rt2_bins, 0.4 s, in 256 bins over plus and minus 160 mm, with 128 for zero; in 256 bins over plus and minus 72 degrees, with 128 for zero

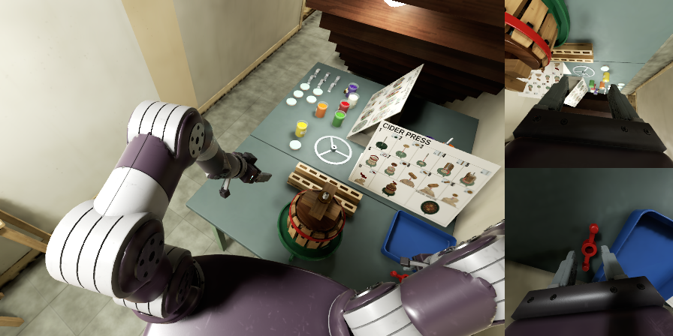R 278 -498 60, 0 1 -100, 99 16 0, 46. L 466 78 295, 52 -42 -74, 62 79 -1, 74. Base. Camera 12 12 969, 56 11 -82, 19 -98 0

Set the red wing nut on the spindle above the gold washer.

0 128 127 103 127 128 129 130 128 128 128 128 128 128 53 128 128 128
